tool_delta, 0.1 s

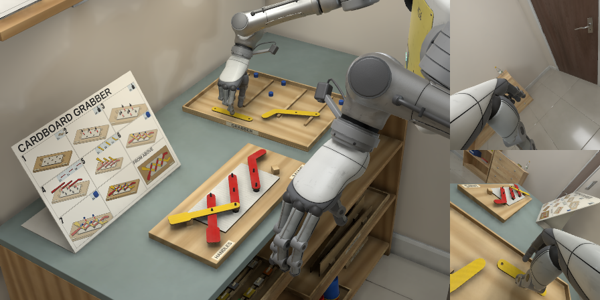R -6 1119 1795, 0 100 -1, -55 0 -84, 16, tips 15 28 134, 16 73 135, 6 47 80, -11 43 71. L 94 679 743, 0 100 0, 72 0 70, 104, tips 9 10 133, 25 -112 135, 6 -113 135, -11 -113 131. Base. Camera 1159, -2 58 82, 100 4 0

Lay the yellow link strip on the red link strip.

R501499502500500499501t500499500i500500500m500500500r500500500 L500500500 B500500500
